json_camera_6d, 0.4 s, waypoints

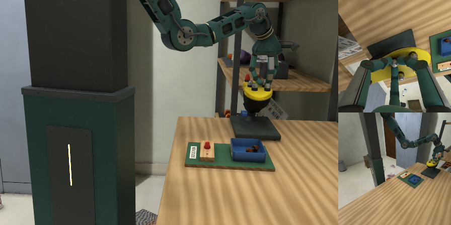R 332 -108 1227, 4 96 27, -83 18 -53, 15, tips 0 -16 153, 13 8 152, -14 8 153. Base. Camera 1207, 1 -97 -25
{"arm": {"position": [0.332, -0.108, 1.227], "rotation": [0.561, 0.206, -0.802, -0.827, 0.181, -0.532], "gripper": 0.015, "thumb": [0.000, -0.016, 0.153], "index": [0.013, 0.008, 0.152], "middle": [-0.014, 0.008, 0.153]}, "base": [0.000, 0.000, 0.000]}

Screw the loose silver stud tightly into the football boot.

{"arm": {"position": [0.333, -0.108, 1.227], "rotation": [0.983, 0.021, -0.181, -0.180, 0.271, -0.946], "gripper": 0.023, "thumb": [0.000, -0.021, 0.153], "index": [0.016, 0.010, 0.152], "middle": [-0.017, 0.010, 0.153]}, "base": [0.000, 0.000, 0.000]}
